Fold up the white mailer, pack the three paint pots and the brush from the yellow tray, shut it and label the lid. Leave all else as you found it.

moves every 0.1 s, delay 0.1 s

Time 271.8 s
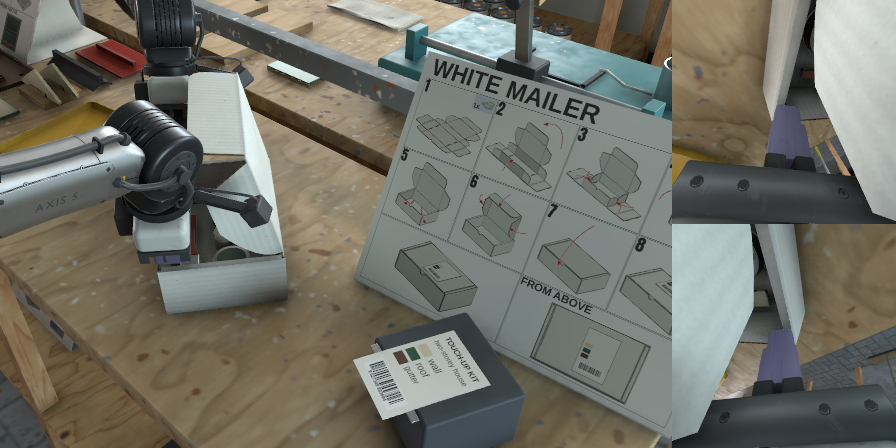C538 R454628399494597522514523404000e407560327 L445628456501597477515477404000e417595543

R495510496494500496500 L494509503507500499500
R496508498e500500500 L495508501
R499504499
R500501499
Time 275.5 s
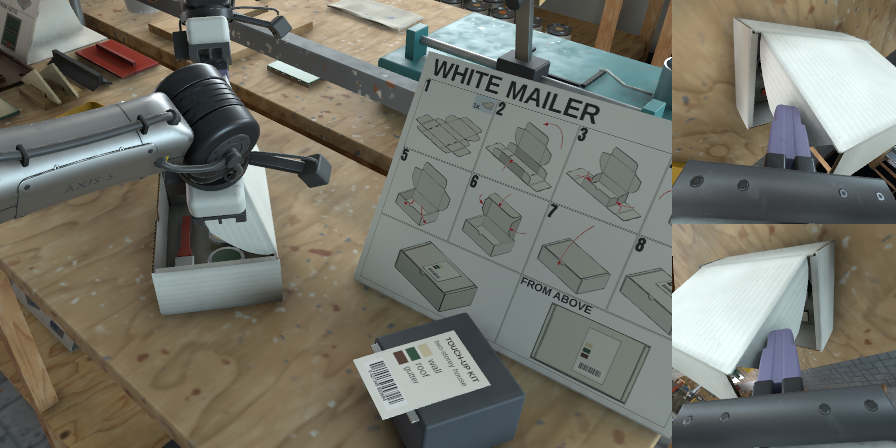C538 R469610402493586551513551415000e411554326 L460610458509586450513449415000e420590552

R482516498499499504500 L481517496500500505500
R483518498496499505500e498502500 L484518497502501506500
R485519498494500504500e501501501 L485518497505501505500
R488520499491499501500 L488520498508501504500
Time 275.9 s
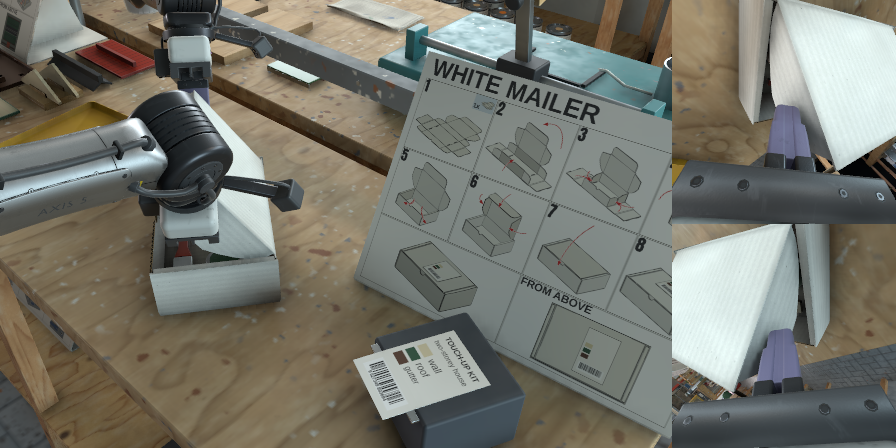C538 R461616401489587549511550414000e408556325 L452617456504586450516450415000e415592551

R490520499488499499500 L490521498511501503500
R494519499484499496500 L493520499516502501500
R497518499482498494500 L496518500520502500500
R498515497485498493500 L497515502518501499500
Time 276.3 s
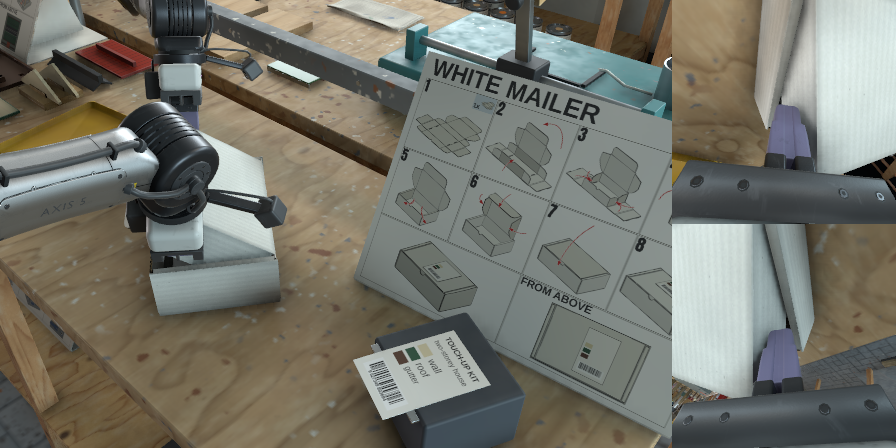C538 R457625400490594534512535407000e409557327 L448625456501593464517465408000e415594546

R497512496489499494500 L496512503513501498500
R495510496494500496500 L495510503
R496508498 L496508501502500499500
L498505501
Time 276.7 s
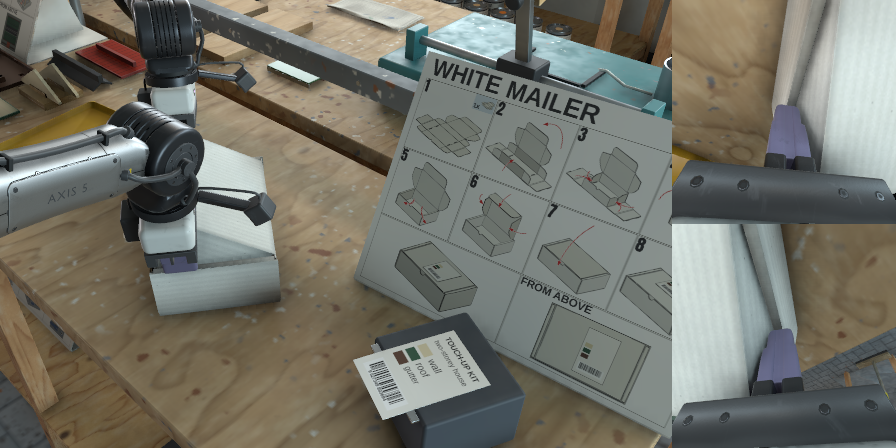C538 R456630399497598518515518403000e410559328 L446630457502598482515482403000e418595541

L499503500
R500500500
hold
hold
hold
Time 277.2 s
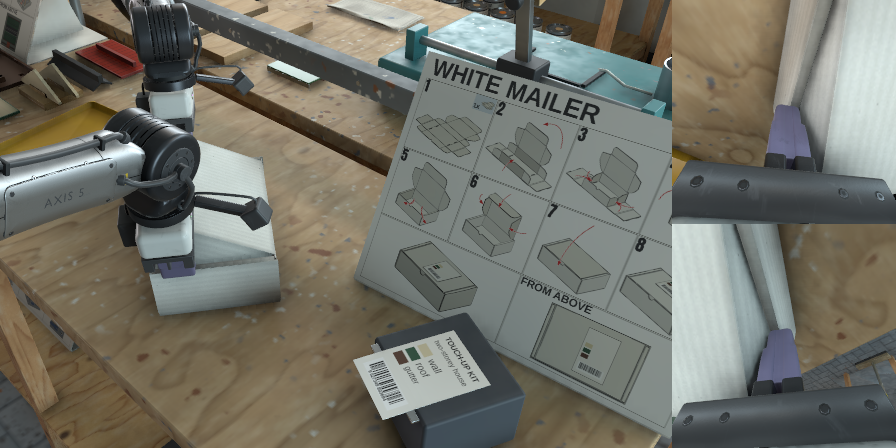C538 R455631398498598517515518403000e410559328 L446631457503598482515482403000e417596541

L497487512502506500500
R500501499 L495472521503513499540
L497460509504520497540e526484507
L500456489505526496540
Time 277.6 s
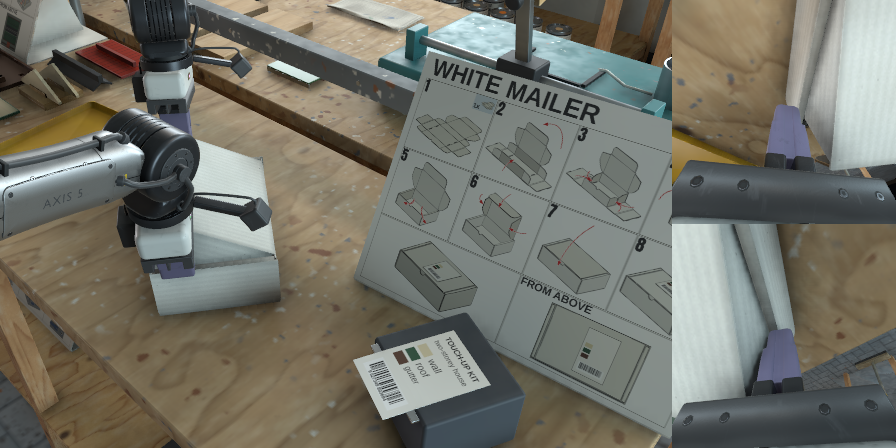C538 R455631398498598517515518403000e410559328 L445624462502599485503485401000e419593545

L502461476506529496540
R500501499 L502471475506530496540e547478473
R500502501 L501483477506529497540e551468478
R500502501 L502490480506529496540e542471478
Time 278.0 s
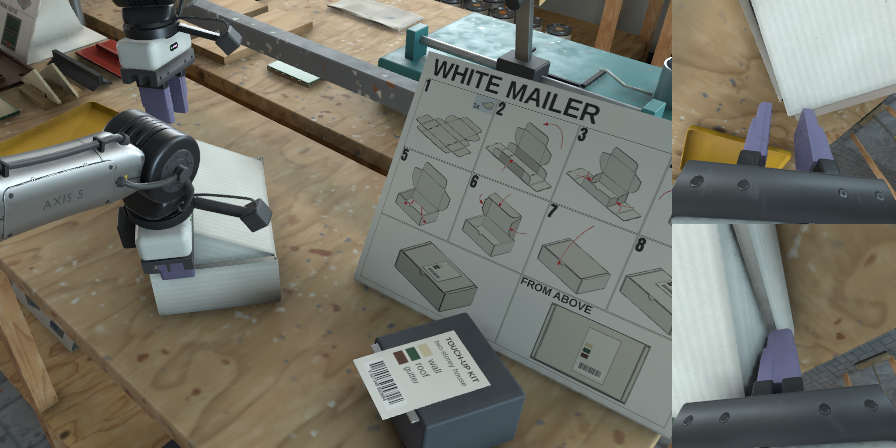C538 R455631398497598517515517403000e410559328 L445610453504600492462494408030e435586537

L501497479506529496534e527481475
R499502500 L500501479505529497500
L501503479505529497500
R499503500 L502504479506529496500
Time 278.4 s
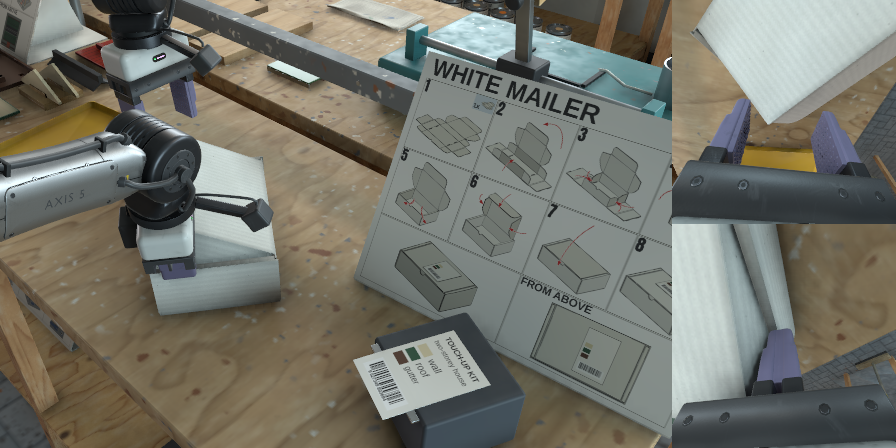C538 R455631398498598518515518403000e410559329 L445609444507600498427503431066e449577527

L501504478506529496500
L501506479505528496500
R499503500 L501514481505526497500
L501519483504523497500
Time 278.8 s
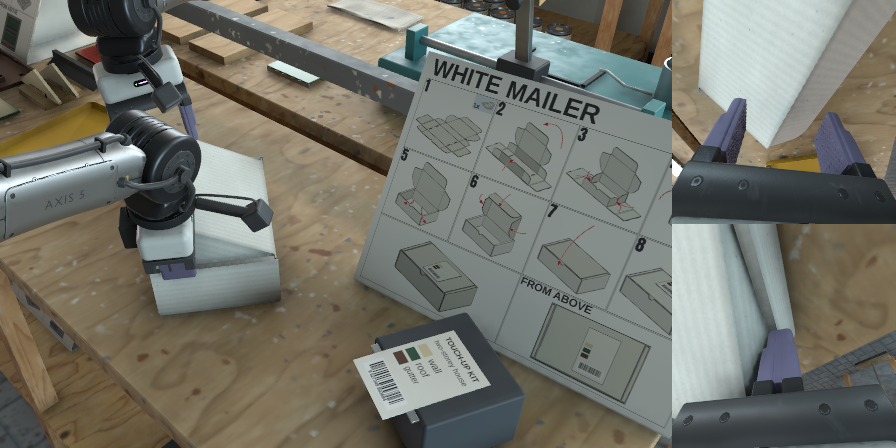C538 R455631398498598518515518403000e410559329 L446612434513599502405514472068e455571514

L501514490502514498500
hold
hold
L499500500500500500500
L499501500500500500495
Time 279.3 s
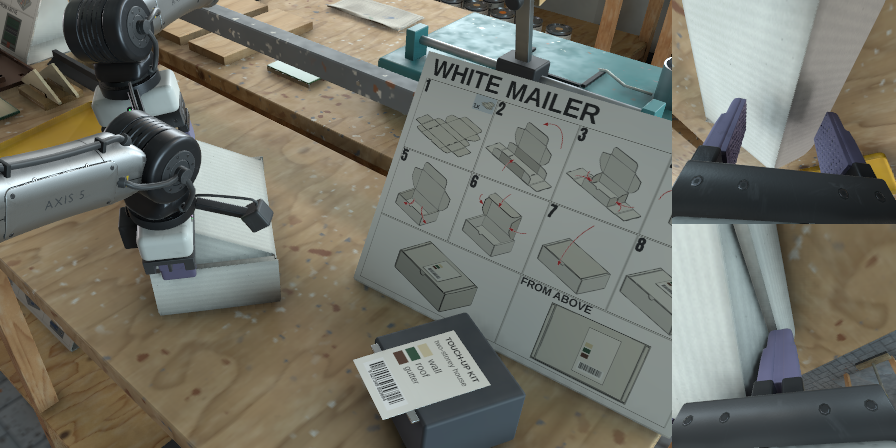C538 R455631398498598518515518403000e410559329 L447616432516599502403516484068e455571511

L500505500
L501510501500499499488
L501511501501499497500
L501509500501500495490
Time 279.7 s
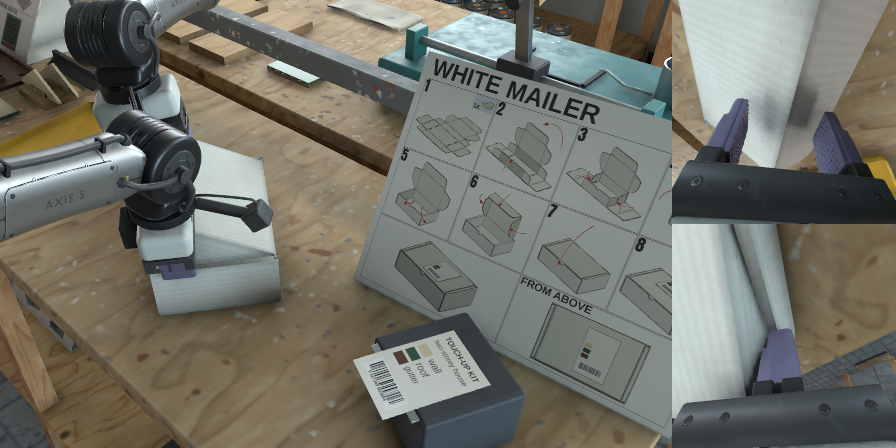C538 R455631398498598518515518403000e410559329 L447618432516599502403516484060e455572511

R499503500 L502506500502500490500
L504505501503500484490
L505503501503500481493
L505502501503500482496
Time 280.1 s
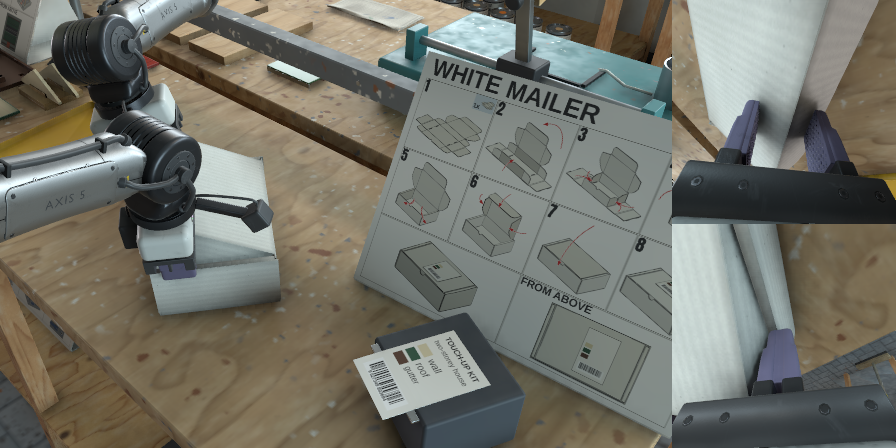C538 R455632398497598518515518403000e410559329 L448621432530595505406531484042e454572509

L506502501503499484500e502497488
L505503501503499486500
L502503501502500489500
L500504501501500493500
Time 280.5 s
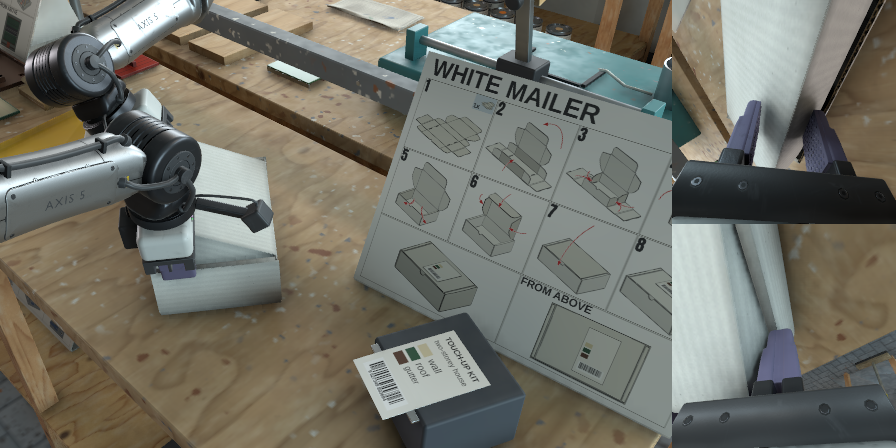C538 R455632398497598518515518403000e410559329 L449622432551585509416552486040e454571504

L499507501501500495500
L498508500501500495500
L498508500501500495500
L498507500501500497513
